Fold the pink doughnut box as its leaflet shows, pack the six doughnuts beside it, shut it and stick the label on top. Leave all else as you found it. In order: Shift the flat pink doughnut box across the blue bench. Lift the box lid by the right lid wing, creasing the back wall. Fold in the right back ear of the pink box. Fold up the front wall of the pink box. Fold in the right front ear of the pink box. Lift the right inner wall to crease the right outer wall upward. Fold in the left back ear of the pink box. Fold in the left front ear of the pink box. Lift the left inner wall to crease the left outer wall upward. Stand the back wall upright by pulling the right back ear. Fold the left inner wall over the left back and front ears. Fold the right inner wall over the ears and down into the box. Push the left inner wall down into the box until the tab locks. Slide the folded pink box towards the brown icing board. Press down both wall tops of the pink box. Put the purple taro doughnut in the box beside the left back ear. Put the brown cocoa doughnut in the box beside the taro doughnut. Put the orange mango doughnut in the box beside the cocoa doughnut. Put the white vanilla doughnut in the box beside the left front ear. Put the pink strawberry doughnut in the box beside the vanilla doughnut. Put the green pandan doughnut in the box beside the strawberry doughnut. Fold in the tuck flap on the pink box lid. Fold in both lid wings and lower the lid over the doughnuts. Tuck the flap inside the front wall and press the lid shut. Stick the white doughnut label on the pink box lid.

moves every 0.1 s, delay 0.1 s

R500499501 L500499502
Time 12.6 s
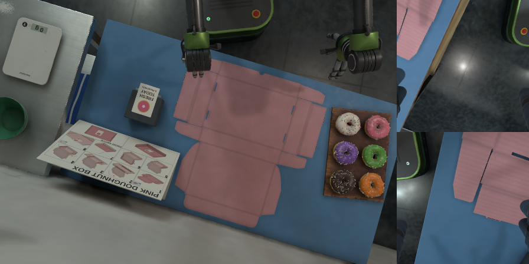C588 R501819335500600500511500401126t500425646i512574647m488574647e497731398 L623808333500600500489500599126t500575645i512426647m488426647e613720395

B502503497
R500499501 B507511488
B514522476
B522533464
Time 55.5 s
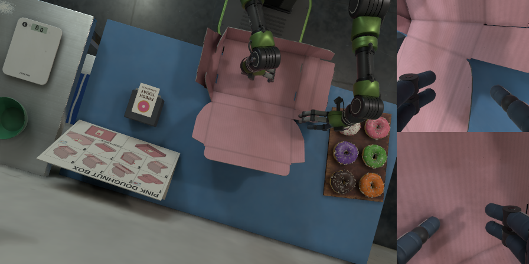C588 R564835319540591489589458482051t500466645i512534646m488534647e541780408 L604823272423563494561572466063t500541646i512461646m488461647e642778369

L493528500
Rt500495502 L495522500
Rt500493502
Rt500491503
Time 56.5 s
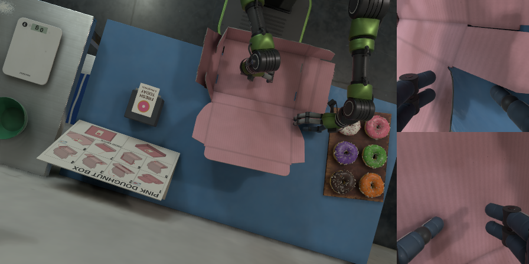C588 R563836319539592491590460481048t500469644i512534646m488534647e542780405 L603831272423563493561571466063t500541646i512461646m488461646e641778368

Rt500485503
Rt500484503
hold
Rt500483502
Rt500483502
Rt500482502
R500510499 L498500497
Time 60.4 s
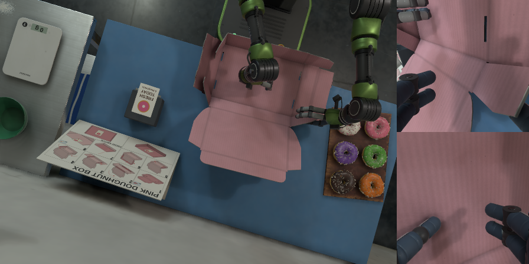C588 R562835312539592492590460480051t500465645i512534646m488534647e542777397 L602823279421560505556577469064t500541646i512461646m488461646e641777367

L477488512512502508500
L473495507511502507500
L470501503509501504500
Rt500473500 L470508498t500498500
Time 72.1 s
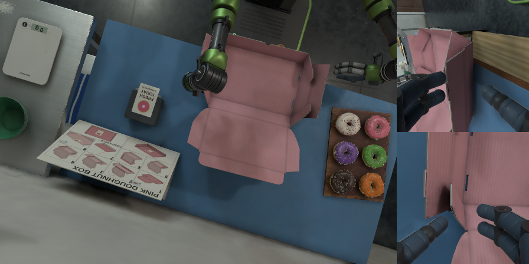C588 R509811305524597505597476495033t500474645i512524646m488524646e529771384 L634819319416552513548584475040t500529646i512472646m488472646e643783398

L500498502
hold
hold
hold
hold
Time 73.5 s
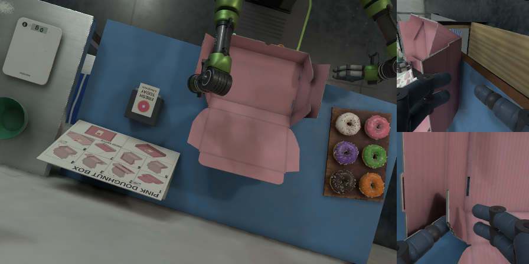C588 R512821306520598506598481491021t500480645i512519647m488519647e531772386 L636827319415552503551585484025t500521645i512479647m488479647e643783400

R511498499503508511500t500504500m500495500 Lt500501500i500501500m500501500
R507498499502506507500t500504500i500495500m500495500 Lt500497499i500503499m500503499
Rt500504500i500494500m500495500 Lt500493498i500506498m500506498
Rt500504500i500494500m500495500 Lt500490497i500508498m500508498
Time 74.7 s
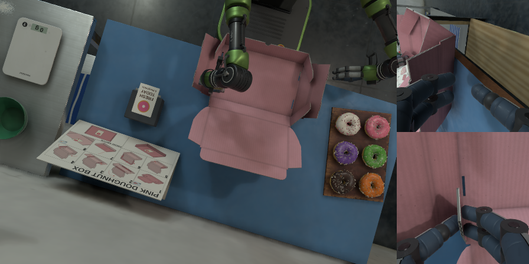C588 R517821307503600499598497478000t500491644i512505646m488506646e536775392 L637830318414552500551585487019t500519645i512483646m488483646e642783400

R511510516479507511500
R511511515479508511500
R512512514479509511500
R511514513479509510500
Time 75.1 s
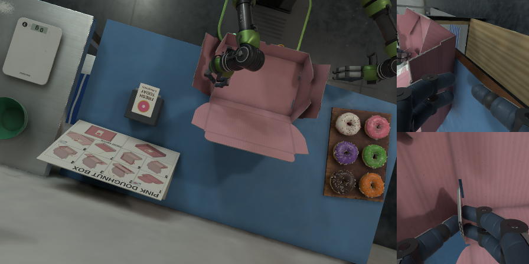C588 R521824312487595471595504470000t500492644i512505646m488505646e539780409 L637830318414552500551585487019t500519645i512483646m488483646e642783400

R511515512479509509500
R510516512478509508500
R509517511478508508500
R508518510479507507500
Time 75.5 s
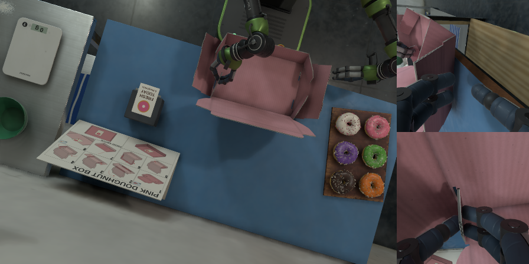C588 R524829316473583451591505458000t500492644i512505646m488505646e539782421 L637830318414552500551585487019t500519645i512483646m488483646e642783400

R506518508481506506500
R504517506486504504500
R502516503
R501512501497501501500
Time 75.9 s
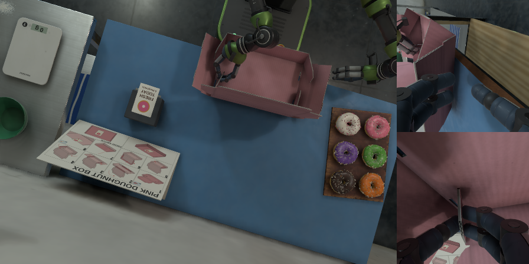C588 R526834318463568436587501451000t500492644i512505646m488505646e538783427 L637830318414552500551585487019t500519645i512483646m488483646e642783400

hold
R499510502
R498510502
hold
hold
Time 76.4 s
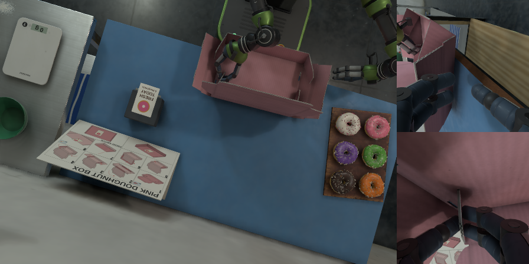C588 R527834318462564434587499450000t500492644i512505646m488505646e538783427 L637830319414552500551585487019t500519645i512483646m488483646e642783400

hold
hold
L499499499
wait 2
L489499502
L480498505t500502500i500498500m500498500
L476497505
L478496504500500501500t500504500i500495500m500495500
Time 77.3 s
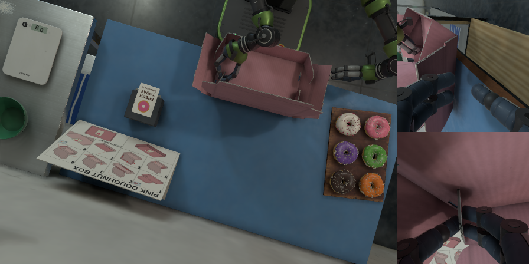C588 R527834318462564434587499450000t500492644i512505646m488505646e538783427 L634830319414552500551585487020t500519645i512482646m488482646e642783401

L483495501500500502500
L486494500t500504500i500496500m500496500
L487494498501500502500t500504500i500496500m500496500
L487494497501500502500t500504500i500495500m500496500
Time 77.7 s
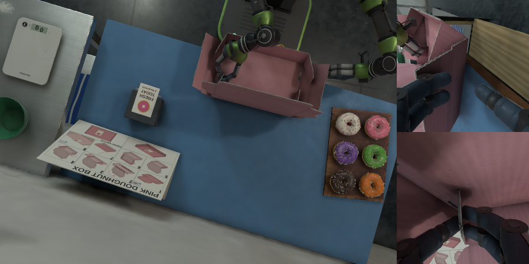C588 R527834318462564433587499450000t500492644i512505646m488505646e538783427 L629828320414551500550585487027t500523645i512478646m488478646e642782404

L485494496t500505500i500493500m500496500
L484493495i500493500m500496500
L482493495499500499500t500505500i500492500m500495500
L480493494499500496500t500504500i500493500
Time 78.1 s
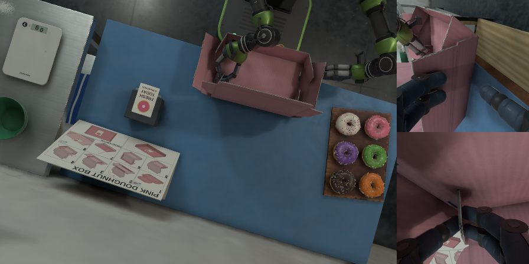C588 R527834318462564434587499450000t500492644i512505646m488505646e538783427 L624826319413549501549587488037t500528646i512473646m488474646e642782404

L479494494498500494500t500505500i500492500m500495500
L477495492498500493500t500503500i500493501
L474496489
L470498486
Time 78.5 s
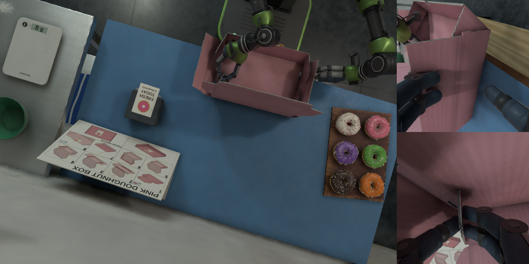C588 R527834318462564434587499450000t500492644i512505646m488505646e538783427 L617824316416554500553583486050t500534645i512465646m488468646e643782404

L469499484i500498500
L469500483
L471501483499499497500i500499501
L474502484498499494500
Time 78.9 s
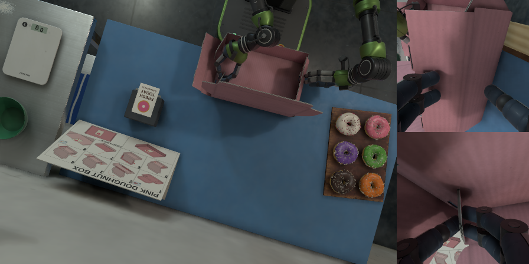C588 R527834318462564434587499450000t500492644i512505646m488505646e538783427 L609824312417556500555582486051t500534645i512465646m488467646e643783400

L479504487497499489500
L483505491496500485500i500499501
L488505495496500482500
L490504498495500481500i500501500
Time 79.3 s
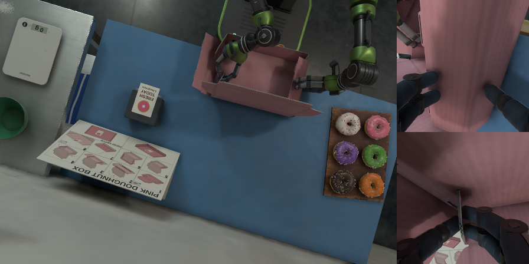C588 R527834318462564434587499450000t500492644i512505646m488505646e538783427 L601824307421562499561578485051t500534645i512464647m488467646e643783395

L492504500495499480500i500502500
L493504501494499480500
L493504502494500479500i500503500
L493505502494500480500i500503501
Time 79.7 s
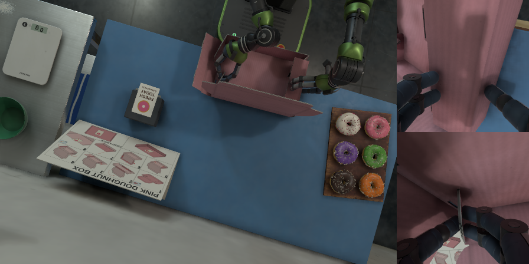C588 R527834318462564434587499450000t500492644i512505646m488505646e538783427 L599826306438579494578560481051t500534645i512465647m488467646e642783395

L494505502495500480500
L495506501495500481500i500504501m500503500
L496506501495500482500t500493499i500504500m500505500
L497507501495500483500t500492498i500505499m500505499
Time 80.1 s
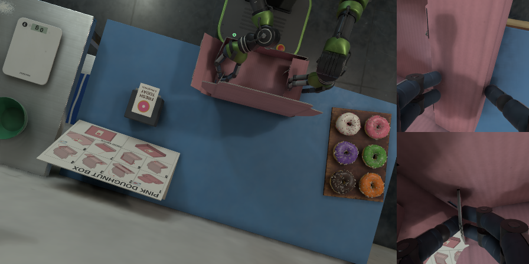C588 R527834318462564433587499450000t500492644i512505646m488505646e538783427 L597827306457590489589540477050t500534646i512467647m488467646e641782393

L498506501497499488500t500492498i500505499m500505499
L499506501498500492500t500493499i500506500
Lt500492499i500507501m500503500
L499507500t500491499i500508501
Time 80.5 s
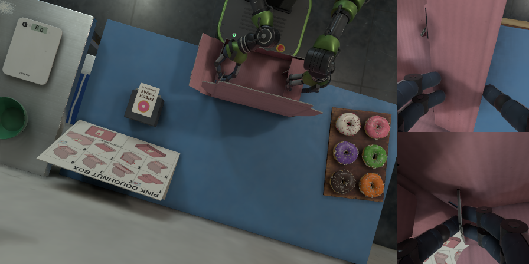C588 R527834318462564434587499450000t500492643i512505646m488505645e538783427 L597827306469594486593527476044t500531645i512467645m488473646e640782392

Lt500491498i500509500m500503499
Lt500493499i500508501m500501500
R498507502t500513494i500489495m500490495 Lt500496499i500506501m500498500
R498503502t500499500i500499500m500499500 L499508501499500496500t500497499i500505501m500497501
R499501502t500499500i500501500m500501500 Lt500498500i500504501m500496501
Rt500498500i500503500m500503500
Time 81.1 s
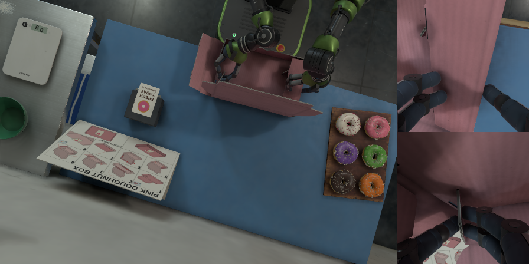C588 R527834318462564434586499450000t500490644i512505646m488505645e538783427 L597827306470594486594526476044t500531645i512467645m488474646e640782392

R499493504t500500499i500501500m500501500 Lt500495499i500505501m500499500
R498478508t500499500i500502500m500502500 Lt500494499i500506502m500501500
R496466512t500491500i500511500m500510500 Lt500494499i500506501m500502500
R496459515501499499500t500487501i500512500m500512500
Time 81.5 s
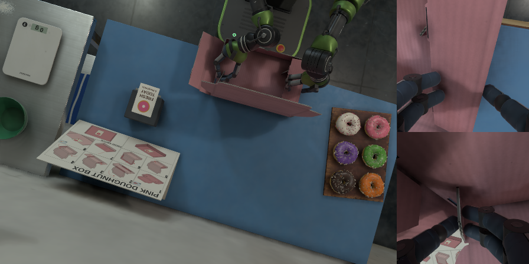C588 R526832319462565435586500449002t500488644i512508646m488508646e538783428 L597827306472595486594524476044t500531645i512467645m488472646e640782392

R497462517502499494500t500490502m500510501 L500506501t500496500
R499470521503499487500t500497501i500506501m500506501 Lt500497500i500505501m500499500
R503479524505499477500t500501501 Lt500498500i500504501m500498500
R507487528506497469500 Lt500499500
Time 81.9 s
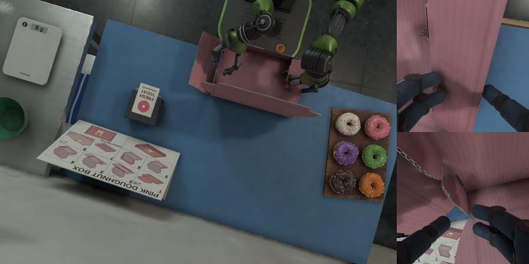C588 R525819325467569436587496450025t500477645i512519646m488519646e536782435 L597827306472595485594524476043t500530645i512467645m488473646e640782392

R509491529507497464500 Li500503501m500498500
R510493531508496462500 Lt500499500
R511495531509496461500
R511497531509496461500 Lt500497500i500504501
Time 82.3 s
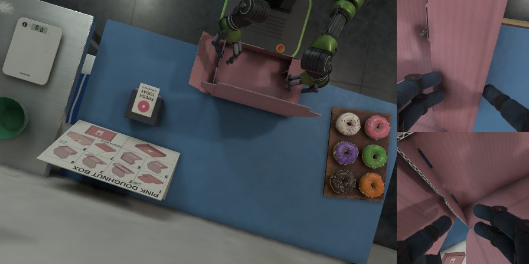C588 R528816335498581442581467451025t500478646i512520647m488520646e536782443 L596827306472595485594524475045t500531645i512467645m488471646e640782392

R512500530509495464500 Lm500501500
R514503530508493468500
R518510532506489475500 Lt500497499
R523521534505484484500
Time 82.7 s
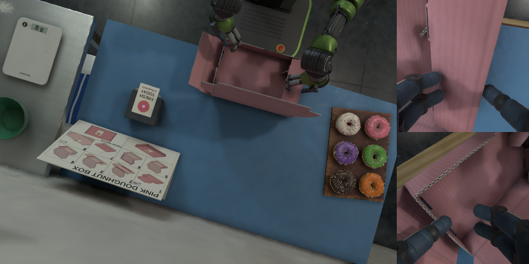C588 R532816344532581451566444450025t500478646i512520647m488520646e541781446 L596827306472595485594524475045t500531645i512467645m488471646e640782392

R522529528503483492500 Lt500498500
R515533514502487497500 Lt500498500m500499500
R506526499501492499500t500499500m500501500 Lt500497500m500499500
R499514488
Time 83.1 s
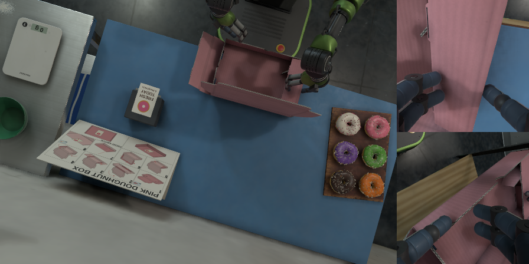C588 R540824355554575463563434458025t500478646i512520647m488520646e543780451 L596827306472595485594524476045t500531645i512467646m488472646e640782392

R497503486 Lm500501500
R497499490 Lm500501500
R496500500499499500500
R493503512499495499500
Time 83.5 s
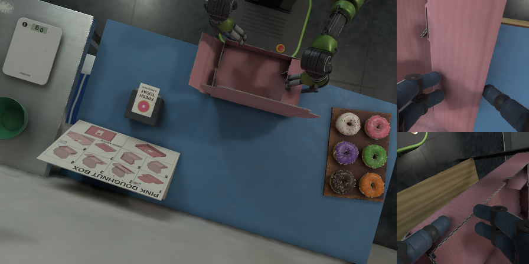C588 R540827352556576466564434460027t500477646i512520647m488521647e542781447 L596827306472595485594524476044t500531645i512467646m488472646e640782392

R481503521498488498500 Lt500498500m500499500
R463501525498478495500
R446500525496476493500t500503499i500498499m500499499 Li500504501
R436502521493482491500t500507498i500495499m500496499
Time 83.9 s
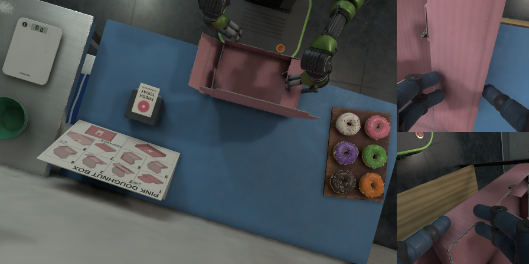C588 R534828357562573471567432469026t500477646i512520647m488521647e545781447 L596827306472595485594524476045t500531645i512467646m488471646e640782391

R433505518490493490500t500502499i500498499m500499500
R433508516487504489500t500505499i500496499m500496500
R438509509488510489500t500498501i500501501m500500501
R447509500490511491500
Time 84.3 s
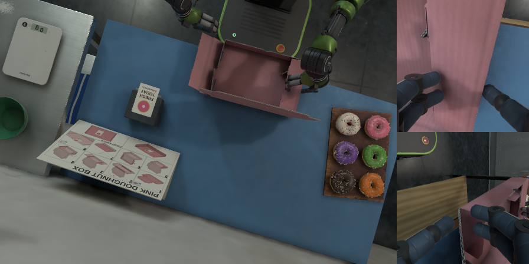C588 R516828363573564476562423485020t500481644i512517646m488519646e544782435 L596827306472595485594524476045t500531645i512467646m488471646e640782392

R459507486493508494500t500499501i500501501m500500501
R472505473
R484503471
R493502480500501500500
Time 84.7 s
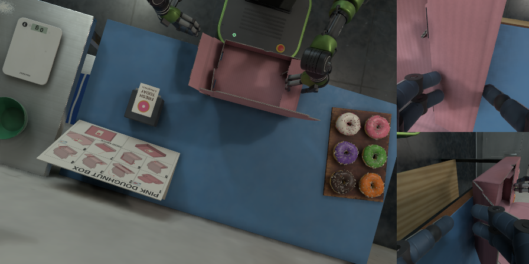C588 R498831361576552461552416488020t500481645i512518647m488518647e536783428 L596827306472595485594524476045t500531646i512467646m488471646e640782392

hold
hold
hold
R510500498
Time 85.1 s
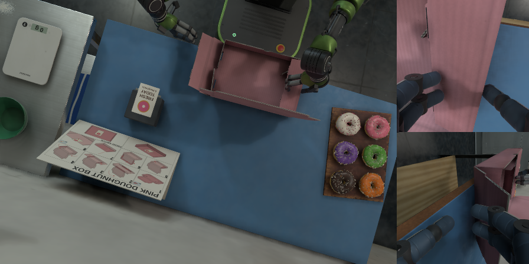C588 R495832355575552460552415487019t500481645i512518647m488518647e532782425 L596827306472595485594524476045t500531646i512467646m488471646e640782392

R518499496t500498500i500502500m500502500
R523497494
R521494493499501499500t500496500i500503500m500503500
R518491493499501498500t500496500i500504500m500504500
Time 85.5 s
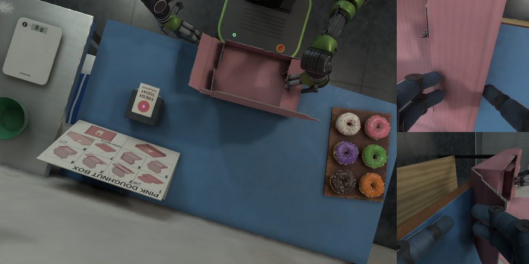C588 R500831354575552460552415487022t500480645i512519647m488519647e535783427 L596827306472595485594524476045t500531646i512467646m488471646e640782392

R514489493
R513489492499500498500t500496500i500505500m500504499
R512490491500500498500m500503499
R513492490t500495500i500507500m500505500
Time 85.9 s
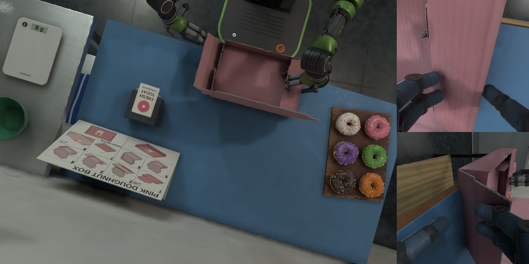C588 R505828351576550458550414488030t500476645i512523647m488523647e537783428 L596827306472595485594524476045t500531646i512467646m488471646e640782392

R512492488m500504500
R513493487500500501500t500495500i500509499m500506500
R513494486501500503500m500504500
R514495485501500506500t500495500i500509499m500505500
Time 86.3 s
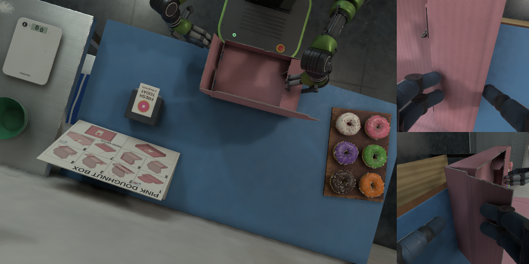C588 R509826348576550459549414487039t500471646i512528647m488527647e537783428 L596827306472595485594524476045t500531646i512467646m488471646e640782392

R515495482501500507500i500507500
R517496478501500505500
R517497474i500503501
R517498472
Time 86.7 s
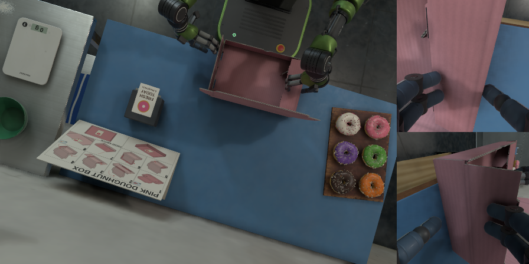C588 R514824342573555460555418486051t500466646i512536646m488532647e537783429 L596827306472595485594524476045t500531646i512467646m488471646e640782392

R517499471i500501501
R516500472500500502500
R514502474501500506500i500502501
R511504479503500510500i500502501
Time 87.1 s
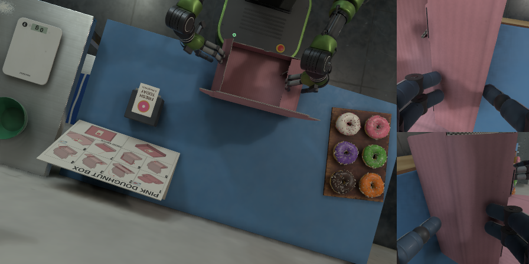C588 R520823332572556460556418486050t500466646i512535646m488533647e535783425 L596827306472595485594524476045t500531646i512467646m488471646e640782392

R509505483504501513500i500501502
R508505489505501516500
R507504494505500518500i500499501
R507503497505500520500i500498500
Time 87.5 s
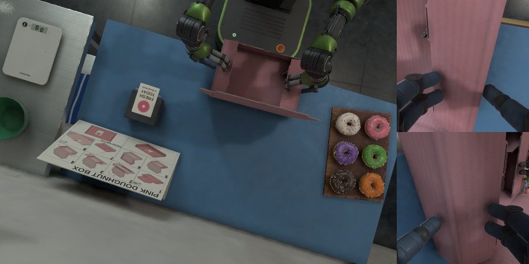C588 R522825327566565462564425484051t500466646i512536647m488533647e534782422 L596827306472595485594524476045t500531646i512467646m488471646e640782392

R507504498505500520500i500497500
R507504499505501520500
R506504499506500520500i500497500
R506505499506500520500
